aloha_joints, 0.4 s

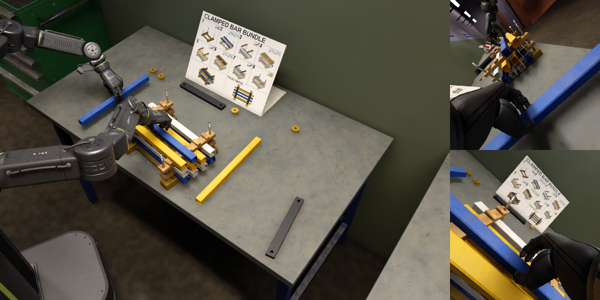R joints 89 23 -108 87 52 -49 65, 609 -25 135, 4 -1 -100, 95 31 3, 27, tips 13 21 104, 20 60 105, 5 60 106, -8 36 47, -19 35 43. L joints 73 60 -99 75 128 -47 -76, 529 325 57, 0 0 -100, -38 93 0, 20, tips 13 -23 104, 20 -56 105, 5 -56 105, -8 -34 51, -17 -34 46. Torso joints 758. Base. Camera 370 -1056 1190, 28 60 -75, 89 -45 -2
[1.272, 1.048, -1.732, 1.305, 2.230, -0.819, -1.319, 0.25, 0.013, -0.023, 0.104, 0.020, -0.056, 0.105, 0.005, -0.056, 0.105, -0.008, -0.034, 0.051, -0.017, -0.034, 0.046, 1.548, 0.394, -1.885, 1.511, 0.908, -0.863, 1.142, 0.33, 0.013, 0.021, 0.104, 0.020, 0.060, 0.105, 0.005, 0.060, 0.106, -0.008, 0.036, 0.047, -0.019, 0.035, 0.043, 0.758, 0.000, 0.000, 0.000]

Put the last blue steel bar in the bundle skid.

[1.303, 1.054, -1.740, 1.357, 2.200, -0.812, -1.256, 0.07, 0.014, -0.042, 0.098, 0.018, -0.046, 0.103, 0.005, -0.046, 0.102, -0.008, -0.034, 0.049, -0.017, -0.034, 0.044, 1.645, 0.527, -1.902, 1.581, 1.150, -0.736, 0.767, 0.39, 0.013, 0.018, 0.104, 0.020, 0.062, 0.105, 0.005, 0.063, 0.106, -0.008, 0.033, 0.050, -0.018, 0.033, 0.047, 0.758, 0.000, 0.000, 0.000]
